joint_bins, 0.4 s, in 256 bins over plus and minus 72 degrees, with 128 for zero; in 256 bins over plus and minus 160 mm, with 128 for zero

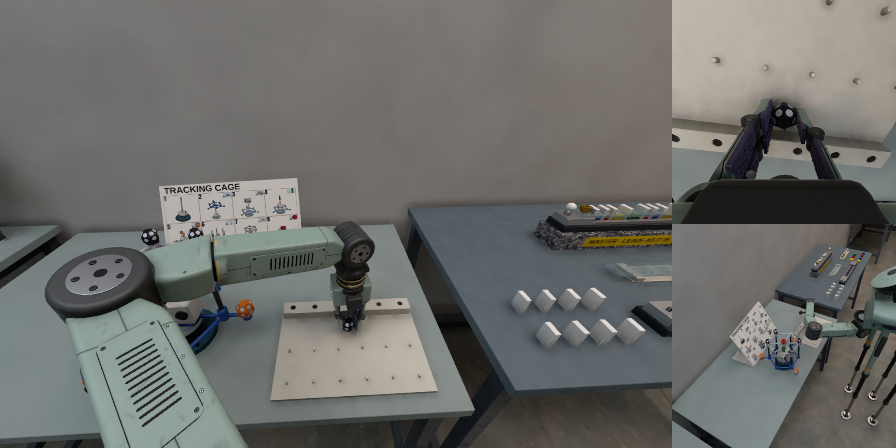R joints -40 104 93 122 80 81 -77, 609 -148 34, 0 0 -100, 6 100 0, 30. Torso joints 619. Base. Camera 242 -22 580, 81 -21 -55, -25 -97 0

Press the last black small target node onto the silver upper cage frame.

116 133 117 127 118 134 136 1 128 128 128 128
